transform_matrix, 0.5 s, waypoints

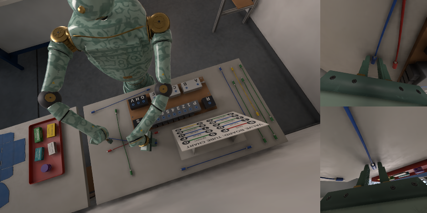R 489 -265 836, -18 -57 -80, 95 -30 -1, 24. L 583 129 835, 5 38 -92, -99 14 1, 23. Base. Camera 687 223 1801, -33 -3 -94, 10 99 -7
right matrix: 0.235 0.955 -0.182 0.489 0.769 -0.297 -0.566 -0.265 -0.595 -0.007 -0.804 0.836; gripper: 0.024
left matrix: -0.137 -0.989 0.049 0.583 -0.915 0.145 0.377 0.129 -0.380 0.007 -0.925 0.835; gripper: 0.023
base: 0.000 0.000 0.000

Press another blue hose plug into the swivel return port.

right matrix: 0.235 0.955 -0.183 0.489 0.769 -0.297 -0.565 -0.265 -0.594 -0.008 -0.804 0.831
left matrix: -0.136 -0.990 0.048 0.583 -0.916 0.144 0.375 0.129 -0.378 0.007 -0.926 0.834; gripper: 0.024
